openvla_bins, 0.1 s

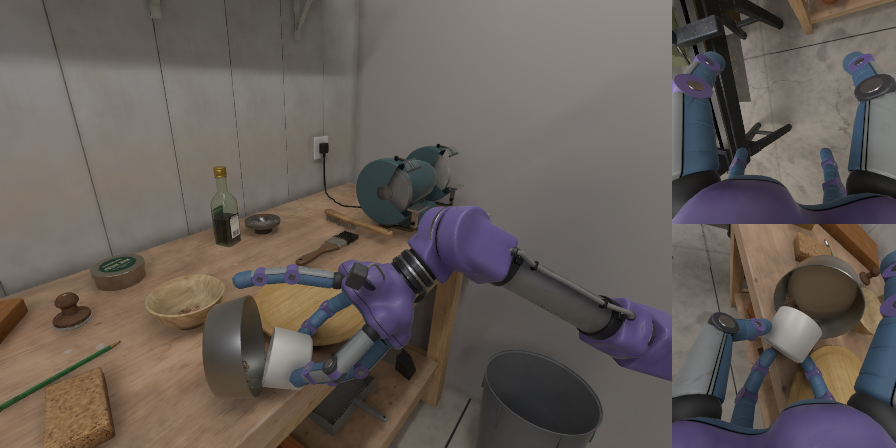R -46 187 473, -78 63 8, -8 -22 97, 68, tips 0 -38 179, 140 0 161, -1 50 181, -32 0 179. L 55 161 -204, -44 86 27, 2 -29 96, 195, tips 0 110 179, 110 0 179, 0 -110 179, -110 0 179. Camera 402, 1 -92 -38

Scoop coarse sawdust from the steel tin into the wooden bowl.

123 126 128 132 131 121 69 128 128 128 128 128 128 128 128 128 128 128 128 128 128 128 128 128 128 255 128 128 128 128 128 128 128 128 128 128 128 128
